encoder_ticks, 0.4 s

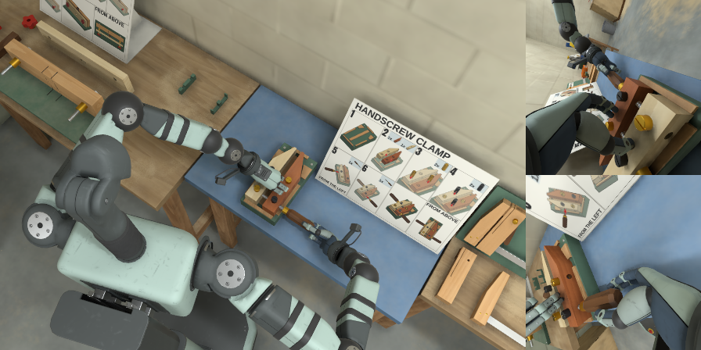R joints 105 117 53 114 40 -31 8, 313 -343 909, 32 95 -1, 37 -13 -92, 36, tips 13 15 104, 20 63 106, 6 63 105, -8 34 54. L joints 117 -15 49 91 1 -5 -88, 397 -220 940, 31 -16 -94, 35 94 -4, 48, tips 12 -9 105, 20 -70 105, 6 -70 105, -8 -34 55. Torso joints 749. Base. Camera -132 -337 2215, 39 11 -91, 27 -96 0
3241,3383,2646,3350,2498,1690,2139,36,13,15,104,20,63,106,6,63,105,-8,34,54,3384,1882,2606,3088,2054,1992,1045,48,12,-9,105,20,-70,105,6,-70,105,-8,-34,55,749,0,0,2048

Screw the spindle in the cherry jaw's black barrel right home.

3360,3534,2409,3314,2170,1609,1627,27,13,20,104,20,57,106,6,59,105,-8,34,55,3378,1879,2603,3083,2055,1990,1043,49,14,-8,104,21,-70,105,6,-70,105,-8,-34,55,749,0,0,2048
